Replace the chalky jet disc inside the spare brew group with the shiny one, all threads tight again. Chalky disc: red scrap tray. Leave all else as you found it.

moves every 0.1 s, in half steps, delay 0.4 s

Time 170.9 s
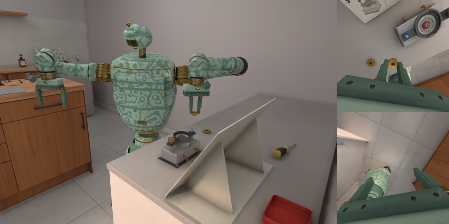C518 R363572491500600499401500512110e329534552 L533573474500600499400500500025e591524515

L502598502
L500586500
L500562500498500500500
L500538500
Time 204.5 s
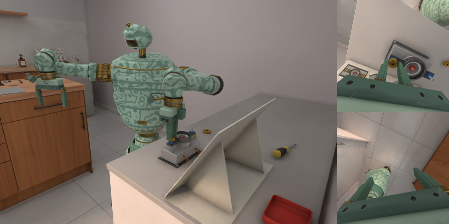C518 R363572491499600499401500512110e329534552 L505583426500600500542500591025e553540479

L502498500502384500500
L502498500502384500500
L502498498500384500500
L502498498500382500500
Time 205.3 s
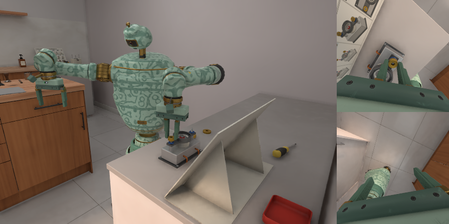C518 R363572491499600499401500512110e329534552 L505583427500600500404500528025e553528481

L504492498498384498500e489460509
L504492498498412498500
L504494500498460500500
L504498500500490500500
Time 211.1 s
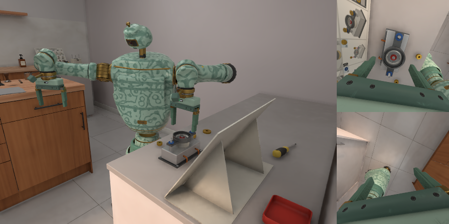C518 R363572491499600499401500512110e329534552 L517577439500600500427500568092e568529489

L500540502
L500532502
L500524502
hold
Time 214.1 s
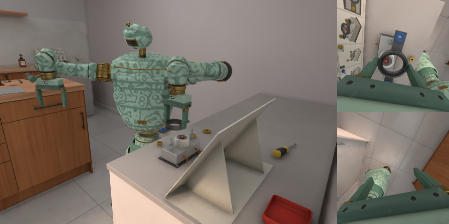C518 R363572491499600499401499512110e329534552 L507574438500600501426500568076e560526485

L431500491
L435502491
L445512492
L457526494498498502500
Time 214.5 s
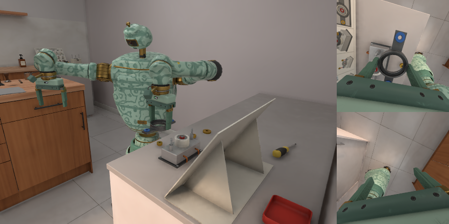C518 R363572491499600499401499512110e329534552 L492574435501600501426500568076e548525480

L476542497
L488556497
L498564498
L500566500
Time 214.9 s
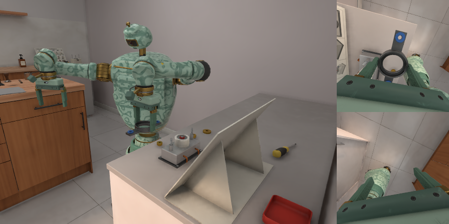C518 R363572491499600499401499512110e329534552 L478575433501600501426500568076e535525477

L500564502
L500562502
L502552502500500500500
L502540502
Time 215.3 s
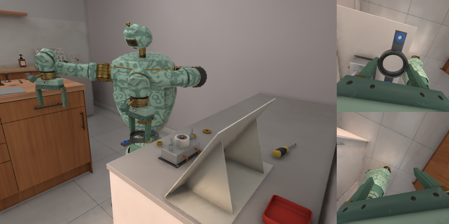C518 R363572491499600499401500512110e329534552 L475587432500600500426500567076e532532476

L502528502
L500522502
L500516500
L500512500
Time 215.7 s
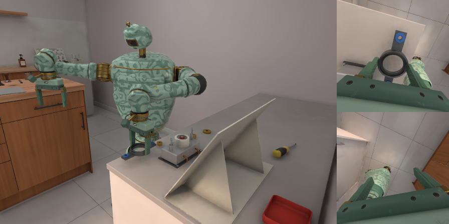C518 R363572490499600499401500512110e329534552 L475600432500600500426500567076e532540475

L500506502
hold
hold
hold
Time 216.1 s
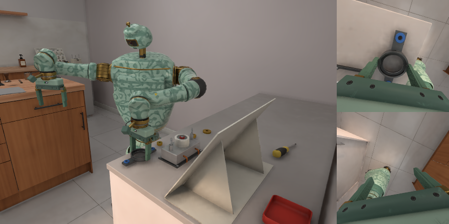C518 R363572491499600499401500512110e329534552 L475606432500600500426500567076e532543475

L500500500500500500513
hold
hold
hold
L500488502
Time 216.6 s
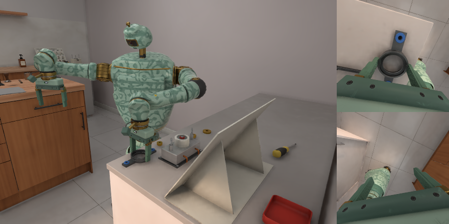C518 R363572491499600499401500512110e329534552 L475607432500600500426500567076e532544475

L500468502
L500440502
L500416502
L502402502
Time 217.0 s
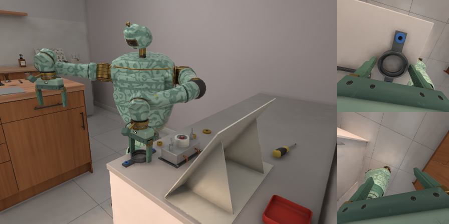C518 R363572491499600499401500512110e329534552 L475607432500600500426500567089e532544475

L502400502
L516412502
L539436508
L566460511500500500493
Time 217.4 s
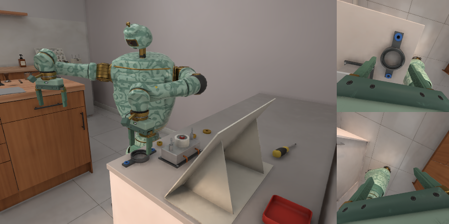C518 R363572491499600499401500512110e329534552 L475595432500600500426500567089e533537475

L588482515
L600496518502500500492
L605500519
L605502519
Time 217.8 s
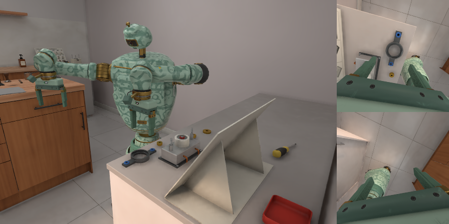C518 R363572491500600499401500512110e329534552 L479577433500600500426500567089e536527477

L603502519
L584518515
L555546510500500498500
L527562505
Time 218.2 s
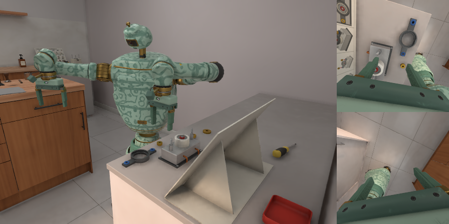C518 R363572491500600499401500512110e329534552 L498575436500600500426500567076e554527482

L510562503
L504550502
L502536502
L500522502
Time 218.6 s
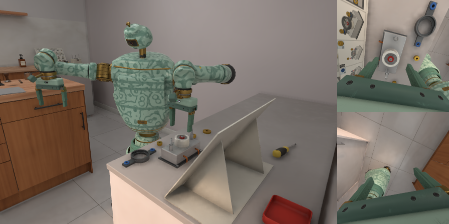C518 R364572491499600499401500512110e329534552 L515580439500600500426500567076e568530488

hold
hold
hold
L500500500500500500493
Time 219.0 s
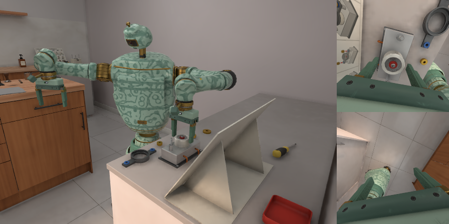C518 R363572491499600499401500512110e329534552 L517591440500600500426500567076e569536488

hold
L500498502500500500493
hold
L502498502500500500493
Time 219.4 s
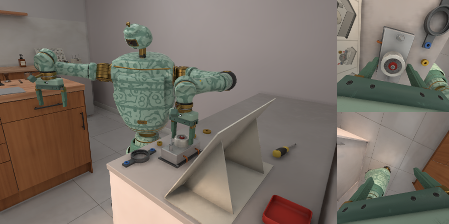C518 R363572491499600499401500512110e329534552 L517592440500600500426500567076e569537488

hold
L500500500
hold
L500500500500500500493
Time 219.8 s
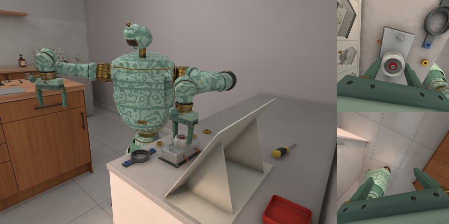C518 R363572491499600499401500512110e329534552 L517592440500600500426500567059e569537488

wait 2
L500478502
L500454502
L498424502
L499412508500498500500
L499424530500492500500
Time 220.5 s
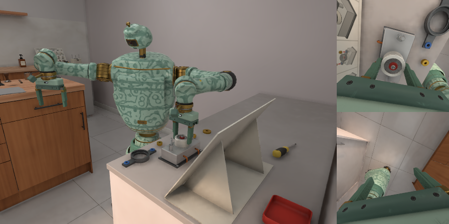C518 R363572491499600499401500512110e329534552 L517592440500600500426500567059e569537488

L500452556500484500500
L501476582502478500500
L498492599502472500500
L497498605502470500500
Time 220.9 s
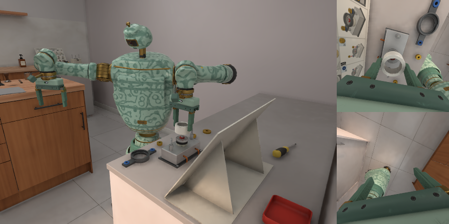C518 R363572491499600499401500512110e329534552 L516576441500600499425500566059e569530489

L499502607502470502500
L500508597502472502500
L499520587502476500500
L498546559502484500500
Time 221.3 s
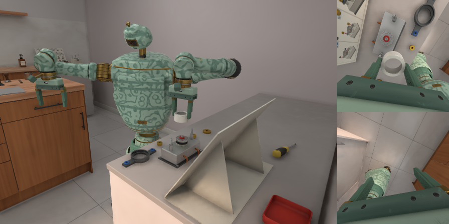C518 R363572491500600499401500512110e329534552 L516572458501600499415501552059e576524496

L499574530502492500500
L499592512
L500596504
L500584502
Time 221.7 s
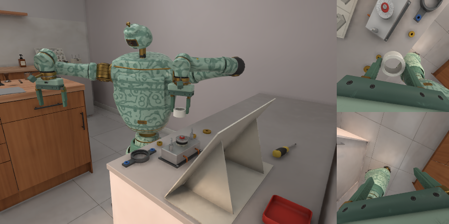C518 R363572491500600499401500512110e329534552 L516575478500600499407501536059e583522503

L500566502
L500544500
L500528500
L500520502
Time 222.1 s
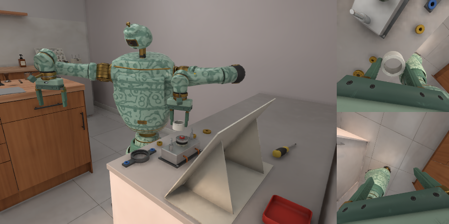C518 R363572491499600499401500512110e329534552 L516594480501600500406501534059e584531502

L500516502
hold
L500502500
L500502500500498500500
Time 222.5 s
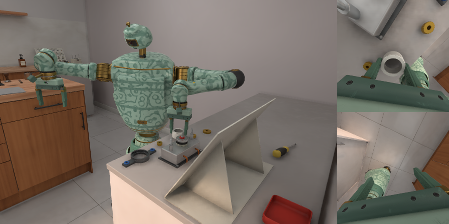C518 R363572491499600499401500512110e329534552 L516603480500600500406500534059e584537501

hold
hold
L500500500
hold
hold
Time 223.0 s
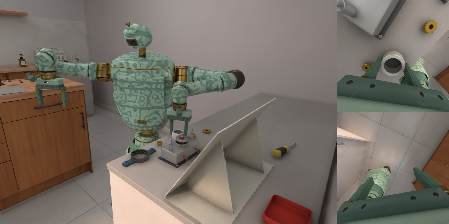C518 R363572491499600499401500512110e329534552 L516604480500600500406500533059e584538501

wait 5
L500500500500500500514
hold
hold
L500484502
L500460502
L510440501500502500500
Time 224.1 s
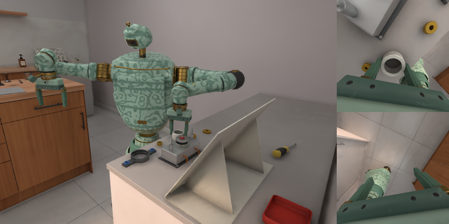C518 R363572491499600499401500512110e329534552 L516604480500600500406500533073e584538501

L522430500500504500493
L550442495500508500500
L581466487502512500494
L605488483502514500500
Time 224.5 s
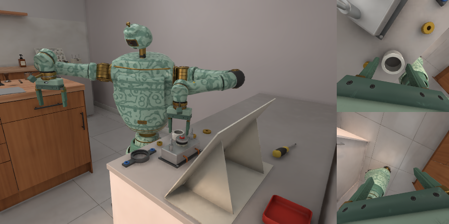C518 R363572491499600499401500512110e329534552 L516600480500600500406500533073e584536501

L613498482500516498500
L615500484500516498500
L615500484500516498500
L617500482500516498500
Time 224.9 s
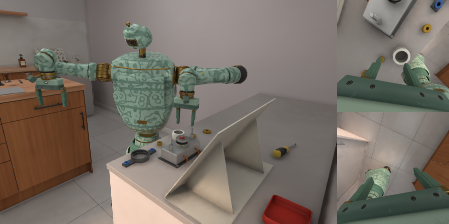C518 R363572491500600499401500512110e329534552 L526589479500600500408500538060e591533510

L615500482500516498500
L613502482500516498500
L613500482500516498500
L612500478500516498500
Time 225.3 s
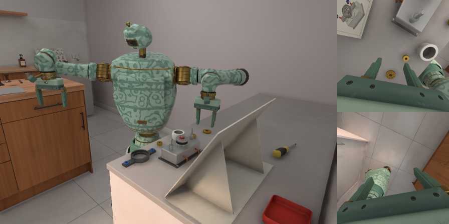C518 R363572491500600499401500512110e329534552 L549589475499600500413499549060e599539526

L612500474500516496500
L609500468500518496500
L607500465498518498500
L606502461498516498500
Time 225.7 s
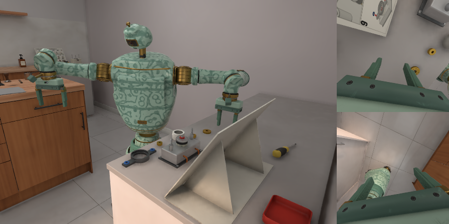C518 R363572491500600499401500512110e329534552 L572589471499600500419499559060e602541536

L606500457500516498500
L602500453500516496500e484486441
L603500451498516496500e475480430
L594502454498514496500
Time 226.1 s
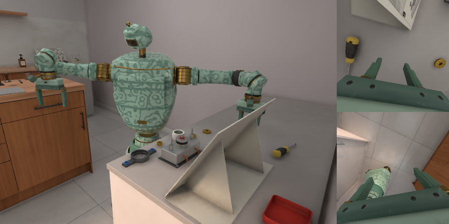C518 R363572491499600499401500512110e329534552 L595589464499600500427499569060e602541535

L580508461498514498500
L557516472500510496500
L529522487
L512518497
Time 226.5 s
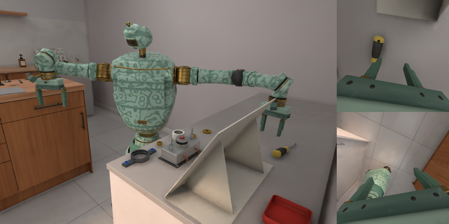C518 R363572491499600499401500512110e329534552 L617589454499600501436499577060e598538523

L506508501
L502502500
hold
hold
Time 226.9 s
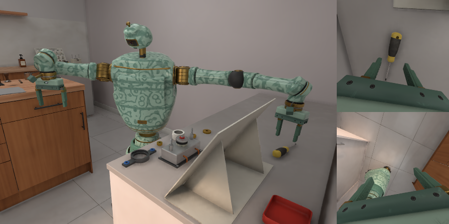C518 R363572490499600499401500512110e329534552 L629592448499600501441499581060e590538508

hold
L500520498498500500488
L500542496
L500550496
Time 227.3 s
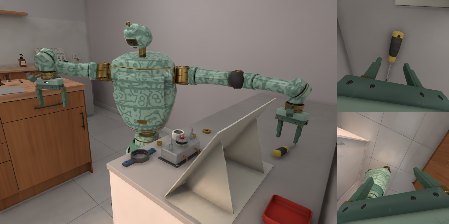C518 R363572491499600499401500512110e329534552 L630593448500600500441500581060e590539508

L500546498
L498540500
L500530500
L500518500
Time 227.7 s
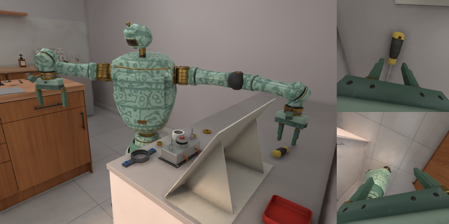C518 R363572491499600499401500512110e329534552 L629597447500600500441500581048e590541508

hold
hold
L500498502500500500460
L500498500500500500460
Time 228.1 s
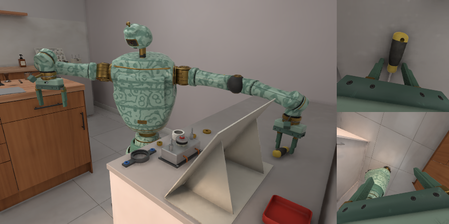C518 R363572491499600499401500512110e329534552 L629606447500600500441500581048e589545507

L500498500500500500460
L500498502500500500490
L500498502500500500490
L500498502500500500490
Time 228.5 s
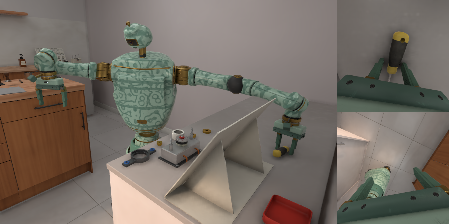C518 R363572491499600499401500512110e329534552 L629607447500600500441500581048e589545507

hold
hold
L500498500
hold
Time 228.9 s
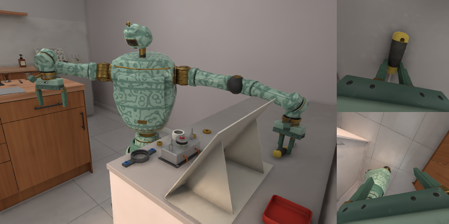C518 R363572491499600499401500512110e329534552 L629607447500600500441500581027e589545507

hold
hold
L500476502
L498448502500502502500
L493420507496508504500
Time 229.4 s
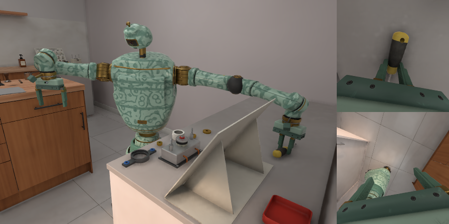C518 R363572491499600499401500512110e329534552 L629607447500600500441500581027e588545506

L483408514493516509500
L470402525486530518500
L457408535478542524500
L454416539472546525500
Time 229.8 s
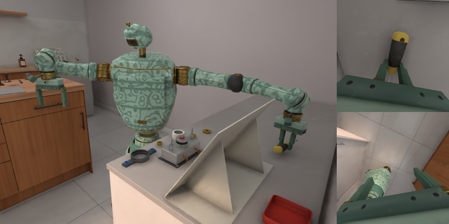C518 R363572491499600499401499512110e329534552 L629600447499600499442500582027e589543507

L458428537474542521500
L467448526482532516500
L478468516487520511500
L489484507493510507500
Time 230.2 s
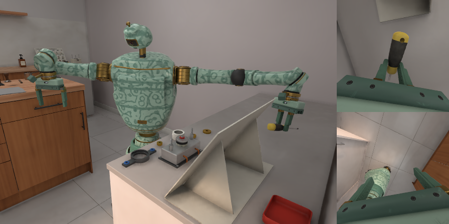C518 R363572491499600499401500512110e329534552 L622580453486598488463505593027e596538520

hold
hold
hold
hold
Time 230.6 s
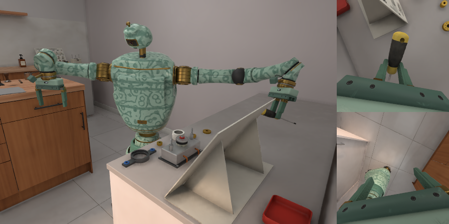C518 R363572490499600499401500512110e329534552 L616571457473594480480515597027e600538530

hold
L498500502
hold
hold
L500498500
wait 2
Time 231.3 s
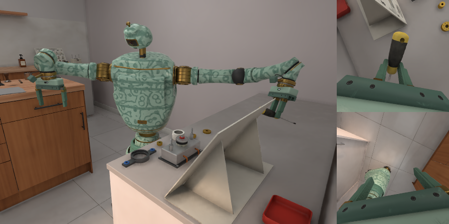C518 R363572491499600499401500512110e329534552 L616571457472594480481515597027e601538531

B502498504
B505493512
B508488521
B511483530
B515479538
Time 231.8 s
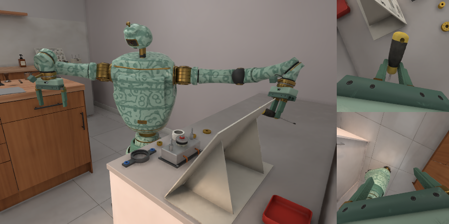C518 R363572491499600499401500512110e329534552 L616571457472594480481515597027e601538531

B518475546
B521471552
B524468559
B526466564
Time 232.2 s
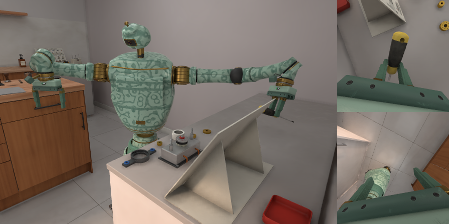C518 R364572482499600499400499506110e326534542 L618571463473594478476515596027e598538536

B528463569
B529461571
B531459575
B532459576
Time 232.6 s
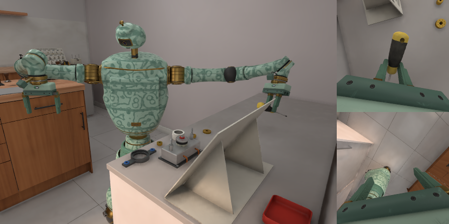C518 R368572460500600499400500491110e322534513 L622571480477594474461515591027e592538548

B531460574
B530460574
B530460574
B529463569
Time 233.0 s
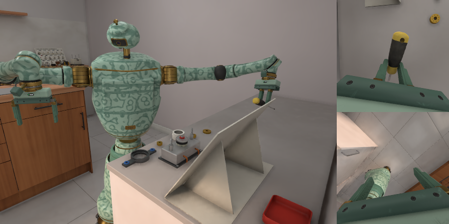C518 R380572431500600499405500470110e323534473 L623571504483594470443515581027e580538564

B527465565
B525466561
B522470554
B519474548
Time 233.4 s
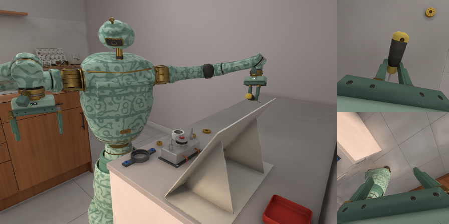C518 R398572403500600499413500450110e334534432 L620571528490594467427515566027e563538578

B516478540
B513482532
B509487524
B506492515
